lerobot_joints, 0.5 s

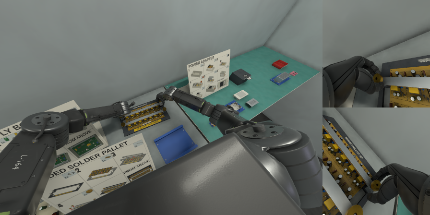R joints 31 36 -47 79 35 -47 19, 573 -224 843, -2 -1 -100, 97 25 -2, 34, tips 13 15 104, 20 62 105, 5 62 105, -9 34 52, -18 33 47. L joints 73 8 -121 67 46 -68 121, 575 77 847, 0 0 -100, -80 -60 0, 19, tips 14 -23 104, 20 -54 104, 5 -56 105, -8 -33 51, -17 -33 46. Torso joints 841. Base. Camera 119 -31 1499, 52 -22 -83, -40 -92 0
{"right_j1.pos": 31.3, "right_j2.pos": 35.8, "right_j3.pos": -47.3, "right_j4.pos": 78.5, "right_j5.pos": 35.0, "right_j6.pos": -47.1, "right_j7.pos": 19.2, "right_grip.pos": 43, "right_thumb_x.pos": 12.6, "right_thumb_y.pos": 15.0, "right_thumb_z.pos": 104.3, "right_index_x.pos": 19.7, "right_index_y.pos": 61.8, "right_index_z.pos": 105.5, "right_middle_x.pos": 4.9, "right_middle_y.pos": 62.0, "right_middle_z.pos": 105.1, "right_ring_x.pos": -8.5, "right_ring_y.pos": 33.7, "right_ring_z.pos": 51.8, "right_little_x.pos": -18.0, "right_little_y.pos": 33.2, "right_little_z.pos": 46.6, "left_j1.pos": 73.4, "left_j2.pos": 8.1, "left_j3.pos": -120.6, "left_j4.pos": 66.8, "left_j5.pos": 46.2, "left_j6.pos": -67.8, "left_j7.pos": 121.4, "left_grip.pos": 23, "left_thumb_x.pos": 13.7, "left_thumb_y.pos": -23.4, "left_thumb_z.pos": 104.1, "left_index_x.pos": 20.1, "left_index_y.pos": -53.9, "left_index_z.pos": 104.5, "left_middle_x.pos": 5.0, "left_middle_y.pos": -55.6, "left_middle_z.pos": 104.8, "left_ring_x.pos": -7.8, "left_ring_y.pos": -33.4, "left_ring_z.pos": 50.8, "left_little_x.pos": -17.0, "left_little_y.pos": -32.7, "left_little_z.pos": 46.2, "t1.pos": 840.6, "forward.pos": 0.0, "left.pos": 0.0, "turn_left.pos": 0.0}

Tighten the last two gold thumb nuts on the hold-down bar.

{"right_j1.pos": 42.7, "right_j2.pos": 34.4, "right_j3.pos": -52.8, "right_j4.pos": 57.5, "right_j5.pos": 87.7, "right_j6.pos": -51.8, "right_j7.pos": -60.5, "right_grip.pos": 42, "right_thumb_x.pos": 13.0, "right_thumb_y.pos": 16.3, "right_thumb_z.pos": 104.0, "right_index_x.pos": 19.7, "right_index_y.pos": 61.7, "right_index_z.pos": 105.6, "right_middle_x.pos": 4.9, "right_middle_y.pos": 61.9, "right_middle_z.pos": 105.0, "right_ring_x.pos": -8.4, "right_ring_y.pos": 33.7, "right_ring_z.pos": 55.3, "right_little_x.pos": -18.0, "right_little_y.pos": 33.2, "right_little_z.pos": 47.6, "left_j1.pos": 79.2, "left_j2.pos": 21.4, "left_j3.pos": -128.6, "left_j4.pos": 76.1, "left_j5.pos": 34.5, "left_j6.pos": -22.2, "left_j7.pos": 78.3, "left_grip.pos": 5, "left_thumb_x.pos": 13.3, "left_thumb_y.pos": -34.4, "left_thumb_z.pos": 101.0, "left_index_x.pos": 19.6, "left_index_y.pos": -50.2, "left_index_z.pos": 103.6, "left_middle_x.pos": 5.0, "left_middle_y.pos": -51.2, "left_middle_z.pos": 103.5, "left_ring_x.pos": -7.9, "left_ring_y.pos": -34.3, "left_ring_z.pos": 48.2, "left_little_x.pos": -17.0, "left_little_y.pos": -32.7, "left_little_z.pos": 44.2, "t1.pos": 840.1, "forward.pos": -0.1, "left.pos": 0.0, "turn_left.pos": 0.0}
